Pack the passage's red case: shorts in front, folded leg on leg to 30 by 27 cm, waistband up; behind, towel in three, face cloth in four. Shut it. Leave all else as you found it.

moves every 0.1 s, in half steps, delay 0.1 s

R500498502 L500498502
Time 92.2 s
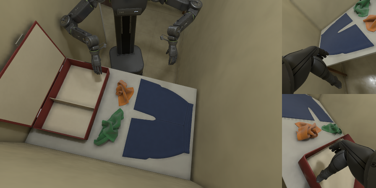C569 R446739389500600500519500402080t513490603i518589604m503590605r489590602l476588586e386712462 L575724410500600500480500598081t513510603i518411604m503410605r489410602l476412586e616680495

R500494502 L500494502
R500480502e502482498 L500480502e500482498
R498462502e502464498 L500462502e500464498
R498442502e502450498 L498442502e500448498
R498434502e502444498 L498434502e500444498
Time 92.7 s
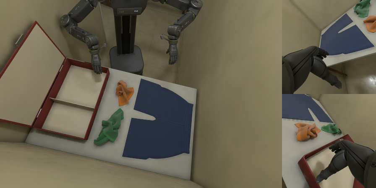C569 R446737389500600500519500402080t513490603i518589604m503590605r489590602l476588586e386710461 L575722410500600500480500598081t513510603i518411604m503410605r489410602l476412586e616678495

R500434502e504442497 L498434502e500442498
R500438502e502442498 L500438502e500442498
R500446502e502446500 L500448502e500444498
R500462502e502454502 L500462502e500454498
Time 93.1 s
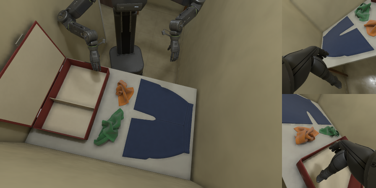C569 R446726389500600500519500402080t513490603i518589604m503590605r489590602l476588586e386700461 L575711410500600500480500598081t513510603i518411604m503410605r489410602l476412586e616668495

hold
hold
hold
hold
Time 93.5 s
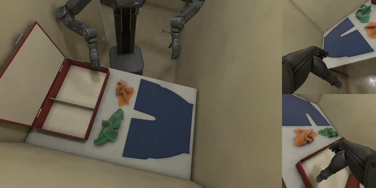C569 R446722389500600500519500402080t513490603i518589604m503590605r489590602l476588586e386695462 L575707410500600500480500598081t513510603i518411604m503410605r489410602l476412586e616662495

hold
R506502499498500500500
R524512487496500499500
R552528474491500496500e551550480
R587542463487500494500e584576472
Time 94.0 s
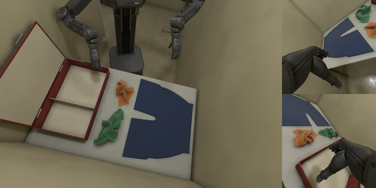C569 R448723388501600499519499402080t513490603i518589604m503590605r489590602l476588586e387695461 L575707410500600500480500598081t513510603i518411604m503410605r489410602l476412586e616662495

R618554459483502495500e614594470
R647558462481502496500e641600473
R665554471479500496500e659594480
R672544486481500497500e663582491
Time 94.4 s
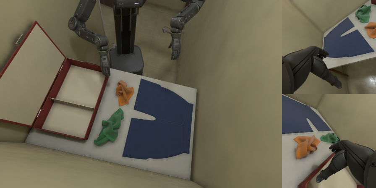C569 R463731382503600492519492402080t513490603i518589604m503590605r489590602l476588586e402709456 L575707410500600500480500598081t513510603i518411604m503410605r489410602l476412586e616663495

R660532498482498499500e651564500
R634518507485498499500e627546506
R593510509488498500500e589528508
R552502506
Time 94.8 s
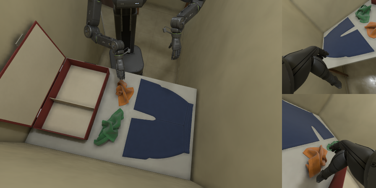C569 R489737379504598483519483403080t513490603i518589604m503590605r489590602l476588586e426720455 L576707410500600500480500598081t513510603i518411604m503410605r489410602l476412586e616662495

hold
hold
R500498502500500498500
hold
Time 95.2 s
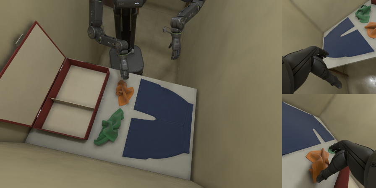C569 R496737380504598480520480404080t513490603i518589604m503590605r489590602l476588586e432722456 L575707410500600500480500598081t513510603i518411604m503410605r489410602l476412586e616662495

hold
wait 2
R494498503
hold
hold
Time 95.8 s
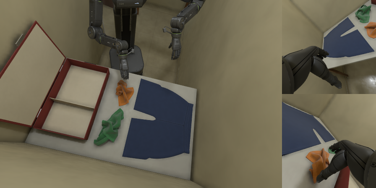C569 R496737380504598480519480404080t513490603i518589604m503590605r489590602l476588586e432722456 L576707410500600500480500598081t513510603i518411604m503410605r489410602l476412586e616662495

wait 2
L496498501
L489498496498504498500
L473494485495512495500e492514481
L452490471490524492500e483530465
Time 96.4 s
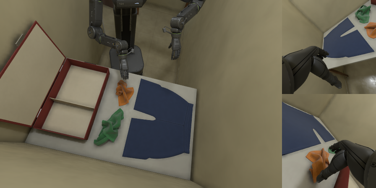C569 R496737380504598480519480404080t513490603i518589604m503590605r489590602l476588586e432722456 L575707410500600500481500598081t513510603i518411604m503410605r489410602l476412586e616662494

L427488457484534491500e475550452
L408484446478540492500e465572446
L395482443472542493500e452594440
L395482441469540496500e438616443
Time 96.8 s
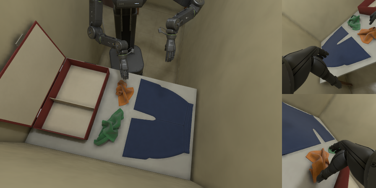C569 R496737380504598480519480404080t513490603i518589604m503590605r489590602l476588586e432722456 L566705404504600493497508600081t513510603i518411604m503410605r489410602l476412586e613669488

R498498502 L408484444467534500500e426638455
L435494449468522504500e414654474
L473510456471508508500e404664498
L517536470478494510500e394666522
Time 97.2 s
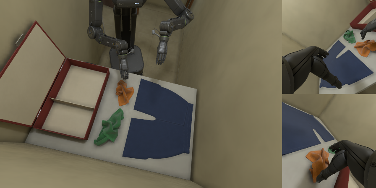C569 R496737380504598480519480404080t513490603i518589604m503590605r489590602l476588586e432722456 L549702392501596473518526595081t513510603i518411604m503410605r489410602l476412586e602689480

L559568487488480510500e391660545
L591600509498470509500e390644564
L610626530509464506500e394624575
L613638550517464503500e403600578
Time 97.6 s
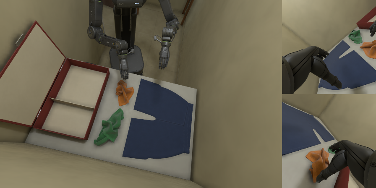C569 R496737380504598480519480404080t513490603i518589604m503590605r489590602l476588586e432722456 L558713390498594467507533594081t513510603i518411604m503410605r489410602l476412586e585714485

L603636562520468500500e416578571
L583616562520474498500e434556559
L556584550516480497500e455534541
L530548531e474518523
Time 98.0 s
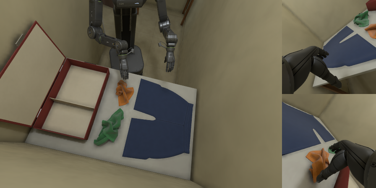C569 R496737380504598480519480404080t513490603i518589604m503590605r489590602l476588586e432722456 L574733398501597477491523597081t513510603i518411604m503410605r489410602l476412586e572729497

L513520516
L503506506502498500500
hold
hold
L498496502
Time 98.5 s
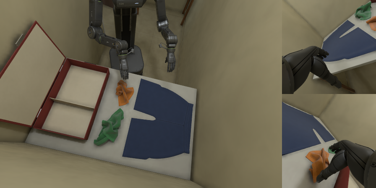C569 R496737380504598480519480404080t513490603i518589604m503590605r489590602l476588586e432722456 L576738401502598480487520597081t513510603i518411604m503410605r489410602l476412586e569731500

hold
hold
B504501499
B511503498
B517505496
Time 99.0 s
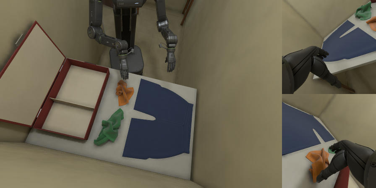C569 R496737380504598480519479404080t513490603i518589604m503590605r489590602l476588586e432722456 L576737401502598480487520597081t513510603i518411604m503410605r489410602l476412586e569731500

B523506495
B529507494
B534509493
B539510491
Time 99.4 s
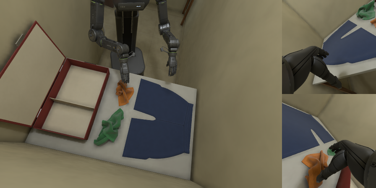C569 R498737372504598480518480404080t513490603i518589604m503590605r489590602l476588586e436722447 L579738393502598480488520597081t513510603i518411604m503410605r489410602l476412586e573731490

B544511490
B548512490
B551513489
B554514488
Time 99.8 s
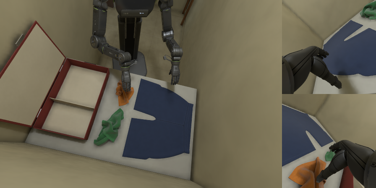C569 R502737353503598480515479403080t513490603i518589604m503590605r489590602l476588586e442722432 L583738371502598480491520598081t513510603i518411604m503410605r489410602l476412586e580731470

B557515488
B559515488
B560515487
B561515487
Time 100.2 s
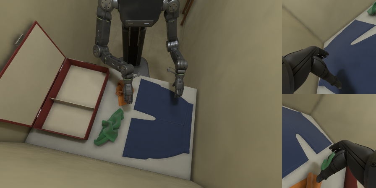C569 R506737330503598480512479403080t513490603i518589604m503590605r489590602l476588586e449722411 L588738345501598480495520598081t513510603i518411604m503410605r489410602l476412586e588731445

B561515487
B560515487
B558515487
B556514488
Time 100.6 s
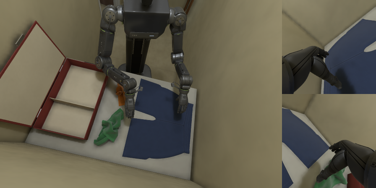C569 R510737305502598480508480402080t513490603i518589604m503590605r489590602l476588586e455722388 L592738317500598480499520598081t513510603i518411604m503410605r489410602l476412586e596731416

B554514489
B551513489
B547512489
B543511491
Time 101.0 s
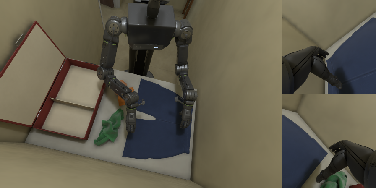C569 R512737283501598480504480402080t513490603i518589604m503590605r489590602l476588586e461722368 L595738291499598480502520598081t513510603i518411604m503410605r489410602l476412586e603731391

B538510492
B533508493
B527507494
B521506495
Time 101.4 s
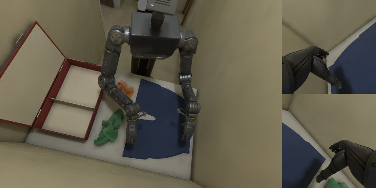C569 R513737266501598480502480402080t513490603i518589604m503590605r489590602l476588586e464722353 L597738273499598480505520598081t513510603i518411604m503410605r489410602l476412586e606731372

B516504496
B510502498
L498498502
hold
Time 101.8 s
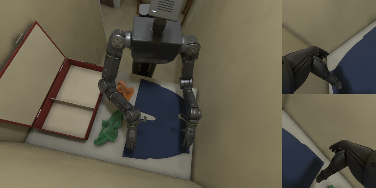C569 R514737259500598480501480402080t513490603i518589604m503590605r489590602l476588586e465722347 L597738265498598480506520598081t513510603i518411604m503410605r489410602l476412586e608731364

hold
hold
hold
hold
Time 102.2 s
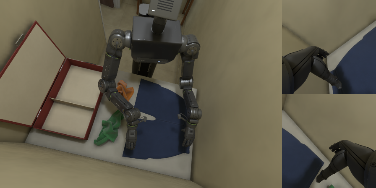C569 R513737260500598479501479402080t513490603i518589604m503590605r489590602l476588586e465722347 L597737266499598480506520598081t513510603i518411604m503410605r489410602l476412586e608731364

hold
hold
hold
hold
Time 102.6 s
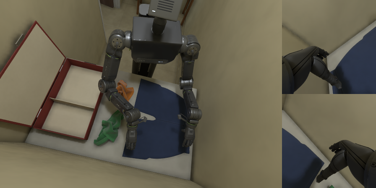C569 R513737259500598480501480402080t513490603i518589604m503590605r489590602l476588586e465722346 L597738265499598480506520598081t513510603i518411604m503410605r489410602l476412586e608731364

R500500498 L500500500m500501500r500501500
R499510486504502499500t500506501i500494501m500494500r500494500l500496502 L504510487504498499500t500494501i500506501m500506500r500506500l500504502
R501522471506504501500t500511501i500489501m500488500r500488500l500491504 L507522474506498499500t500489501i500511501m500512500r500512500l500509504
R500536457510506500500t500511501i500488501m500488500r500488500 L511536459510496500500t500488501i500512501m500512500r500512500
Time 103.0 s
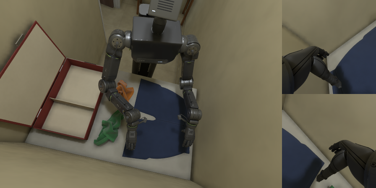C569 R513738258500598481500481402080t513493604i518585605m503586605r490586602l476585587e466722346 L597739264499598481505519598080t513507604i518415605m503414605r490414602l476415587e608731364

R502548449512506500500t500511500i500489500m500488500r500489500l500495503 L513546451512494500500t500489500i500511500m500511500r500511500l500505503
R502558447514508499500t500509501i500496500m500498500r500495500l501495502e535476461 L513556451516494499500t500490500i500504500m500502500r500505500l500505502
R503564451516508499500t500501500i500500499m500499500r500499500l501495502e530466456 L513562453516494499500t500499500i500500499m500501500r500501500l501505502
R502570457516508499500t500502500i500499500m500499500r500498500e531468458 L511568461516494499500t500497500i500501500m500501500r500502500
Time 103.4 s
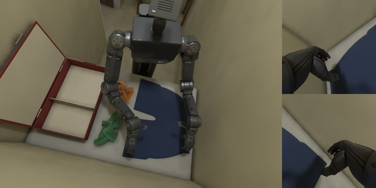C569 R514746250500599488497488401056t513506605i518574606m503575605r490574602l477577591e471719341 L599747256499599488503512599055t513493605i518426606m503425605r490426602l476423591e607728357

R502574465514508499500t501515499i500492500m500494500e536472467 L510572468514494499500t500486499i500508500m500506500
R501574475512508500500t500500499i500498500m500498500 L506574477512494500500t500499500i500502500m500502500l500501500e496482470
R501572484510508500500t500504500i500496500m500497500 L505572483510494500500m500501500e505482475
R500568490508506499500t499493500i500503500m500501500 L504566489506494499500e504486481
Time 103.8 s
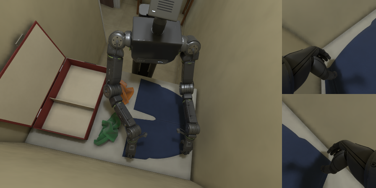C569 R514758244500600496492496400047t513511605i518570605m503572605r490573602l477574592e476715335 L601758251500600497499503600046t513488605i518430605m503428605r490428602l477426592e605725351

R501560496506504499500 L503556495506494499500i500499500
R500540498m500501500 L502538498
hold
hold
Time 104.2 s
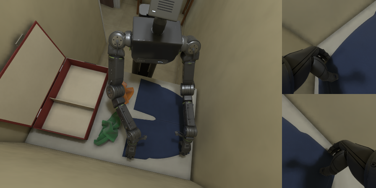C569 R514768243500600500490500401053t512507605i518572605m503572605r490573602l477574592e481714334 L601767250500600500497500600052t513493605i518428605m503428605r490428602l477426592e605723348

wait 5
L499496504
hold
hold
hold
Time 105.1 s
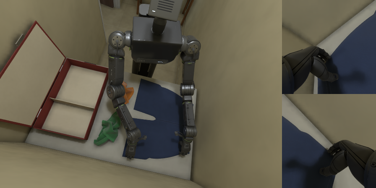C569 R514768243500600500490500401053t512507605i518572605m503572605r490573602l477574592e482713334 L601768250500600500496500600052t513493605i518428605m503428605r490428602l477426592e605723348

hold
R498504502 L498504502
R498510502 L498510502
R500514502 L498514502
R500514502 L500516502
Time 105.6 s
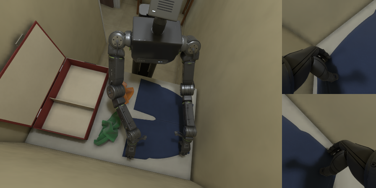C569 R514769243500600500490500401053t512507605i518572605m503572605r490573602l477574592e482713334 L601769250500600500496500600052t513493605i518428605m503428605r490428602l477426592e605723348

R500514502 L500516502
R499516504 L500516502
R499512504 L498512502
R498510502 L498510502
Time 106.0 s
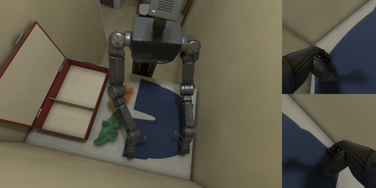C569 R514771243500600500490500401053t512506605i518572605m503572605r490573602l477574592e483713334 L601772250500600500496500600052t513493605i518428605m503428605r490428602l477426592e605723348

R498510502
R498508502m500499500 Lt500501500
R498506502t501500500
hold
L500506502
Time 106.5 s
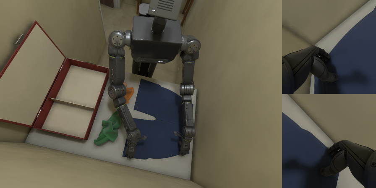C569 R514772243500600500490500400053t512507605i518572605m503572605r490573602l477574592e484713333 L601772250500600500496500600053t512493605i518428605m503428605r490428602l477426592e604723348

L500504502
Ri500499500
R498504502
Lm500500501
Rm500499501
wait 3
R499504504t500505500i500495500m500495500r500495500l500495500 L499506504t500496500i500505500m500505500r500505500l500506500
R499506506 L499504506t500495500
R500506508i500495500m500495500r500495500 L500504508i500505500m500505500r500505500l500505500
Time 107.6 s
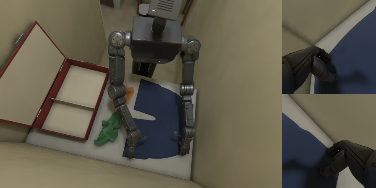C569 R514771243500600499490499400052t512507604i518571605m503571605r490571602l477573592e483713333 L601772250500600500496500600052t512493605i518429605m503429605r490429602l477428592e604723348

R498504509t500505500i500495500m500495500r500495500l499496500 L500504508i500505500m500505500r500505500l500505500
R498504511i500495500m500495500r500495500l500496500 L500506508t500495500i500505500m500505500r500505500l500505500
Rt501505500i500495500m500495500r500495500l500495500 L500506508i500505500m500505500r500505500l500505500
R500506508t500505500i500495500m500495500r500495500l500496500 L500506510t501495500i500505500m500505500r500505500l500505500
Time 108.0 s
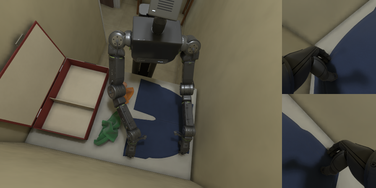C569 R515771244500600500490500400042t512510604i518565605m503565605r490565602l477567592e483714334 L601772251500600500496500600043t512490605i517434605m503434605r490436602l477435592e604723349

R500506508t500505500i500495500m500495500r500495500l500496500 L500506510t501495500i500505500m500505500r500505500l500505500
R500506508t500505500i500495500m500495500r500495500l500495500 L500506510t501495500i500505500m500505500r500505500l500505500
R498504511t500505500i500494500m500495500r500495500l500495500 L500504508t500495500i500505500m500505500r500505500l500505500
Rt500505500i500494500m500495500r500495500l500495500 L500506508t500495500i500505500m500505500r500505500l500505500
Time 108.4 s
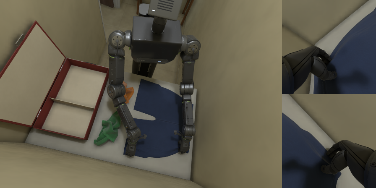C569 R515771245500600500490500401034t512514605i518561606m503560605r490559602l477561592e482715335 L601772252500600500496500600034t512486604i517439605m503440605r490442602l477441592e605724350

R500506508t500505500i500494500m500495500r500495500l500495500 L500506508t500495500i500505500m500505500r500505500l500505500
R500506508t500505500i500494500m500495500r500495500l500495500 L500506510t501494500i500506500m500505500r500505500l500505500
R500506510t500506500i500493500m500495500r500495500l500495500 Lt501494500i500506500m500505500r500505500l500505500
R500506510t500506500i500493500m500495500r500494500l500495500 L500506508t501494500i500506500m500505500r500506500l500505500
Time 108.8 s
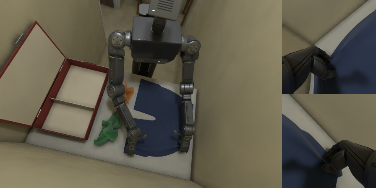C569 R515771246500600500490500401024t513517605i518555606m503554605r490552602l477555592e482715336 L601771253500600500496500600025t512482605i517444606m503446605r490447602l477448592e605725351

R500506510t500507500i500492499m500495500r500494500l500495500 L500506508t500493500i500506500m500505500r500506500l500505500
Rt500507500i500494499m500495500r500494500l500494500 L500506508t500493500i500507500m500505500r500506500l500505500
R498506509t500508500i500497499m500495500r500494500l500494500 L500506510t501492499i500507499m500505500r500506500l500505500
R498506509t500509499m500495500r500494500l500494500 Lt501491499i500507499m500505500r500506499l500505500
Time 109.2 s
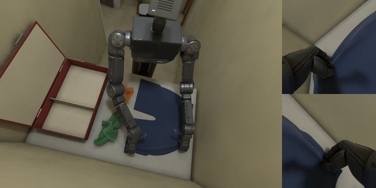C569 R515771247500600499490499401015t513522605i518550606m503548605r490545603l477549592e481716336 L601771254500600500496500600014t512478605i517451606m503452605r490454603l477454592e605725352

R498506509t500510499m500495500r500495499l500494500 L500506508t501492499i500507499m500505500r500506499l500505500
Rt500506499m500494500l501495500 Lt500494500m500505500
Rt500504499m500494499 L501506506t500498499i500506498m500506499
R499506504t500511497i500494498m500497498l501499500 Lt501490498m500503499
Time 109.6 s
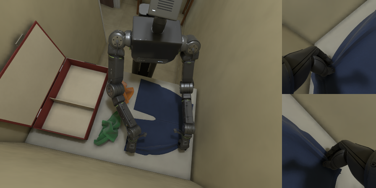C569 R515771248500600500490500401007t513526606i518550606m503543606r489539602l476541592e480717337 L601771255500600500496500600005t512474605i518456606m503457606r489460602l476460592e605726353

Rt502525490i499487495m501495496 Lt503476491i499512495m501506497
Rt504537482i499481492m501492495 Lt505464483i498518492m501508495
Rt505537479i498481491m501491495 Lt506461479i496519490m501510494
Lt505461479i495519490m501511494
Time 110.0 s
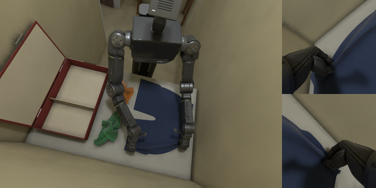C569 R515771249500600500490500401000t513531604i516546605m504542605r490539602l477540592e480717337 L601771255500600500496500600001t513473605i520459605m503458606r489461602l477460592e605726353

Lt506460478i497520489
R498504500m500489494 L500506502
Rt504535480 Lm502512494
Ri497482491
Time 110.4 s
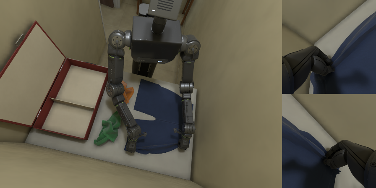C569 R515771248500600500490500401000t514532604i519546605m504543605r490539602l477540592e480717337 L601771255500600500496500600001t512472605i518459605m503458606r489461602l477460592e605726353

hold
hold
R501496504498500500500 L501500504498500500500
R501488506496500501500 L501494506
R500480510494500501500 L501488506496502501500
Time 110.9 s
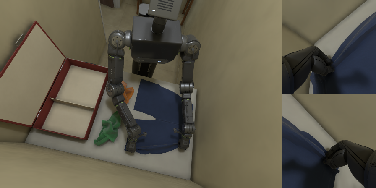C569 R515771249500600499490499401000t515532604i519546605m507543606r490539602l477540592e480717338 L601771255500600499497501600001t512472605i518459605m502458606r489461602l477460592e605726353

R500472512492500501500 L501482508494502501500
R501468516492500500500 L502476510492502501500
R501466518490500500500 L502474510492502500500i497521488
R502464520490500500500 L502474510492504500500
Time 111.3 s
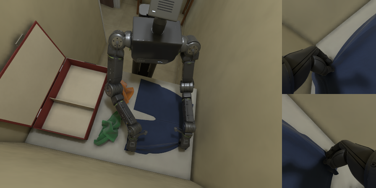C569 R515768250499600496490496401000t515532604i519546605m507543606r490539602l477540592e478719340 L601769256500600497497503600001t512472605i518459605m502458606r489461602l477460592e606727355

R502462520490500502500 L502474510492504500500
R502462522488500502500 L502474510492504500500
R505460526486500503500 L502474512492504500500
R506460529486500501500 L502474512490504500500
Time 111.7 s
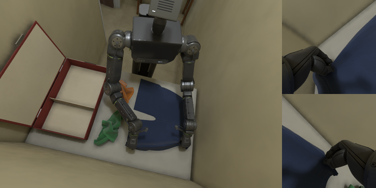C569 R516761253499599489490489401000t515532604i519546605m507543606r490539602l477540592e474721343 L601765257500600492500508600001t512471605i518458605m502458606r489461602l477460592e608728358

R504458532484500501500 L501476514488504500500
R504460534484500501500 L501478514488504500500
R507460535482500501500 L501478514488504500500
R507462537482500501500 L501480516488504500500
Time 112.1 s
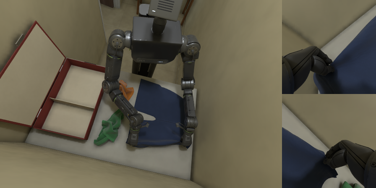C569 R517755257498598480490480402000t515533604i519546605m507543606r490539602l477540592e471724347 L602761259500599486502514599001t512471605i518458605m502458606r489461602l477460592e610729362

R507462539482500501500 L503482516486504501500
R508466541484500501500e482510524 L503484516488502500500
R506466542484500501500 L503484514488502500500
R506470542484500501500 L503484514488502500500
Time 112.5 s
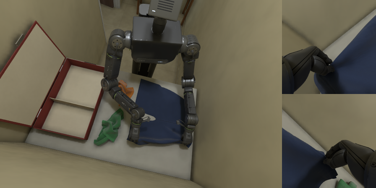C569 R518749263497596471490471405000t515533604i519546605m507543606r490539602l477540592e469726352 L602758261499598479504521598001t512471605i518458605m502458606r489461602l477460592e611730366

R506470540486500501500 L503486514490504500500
R507474537486500503500 L501488514490504502500
R507476535488500502500 L500490512490504502500
R506480533490500502500 L500492512
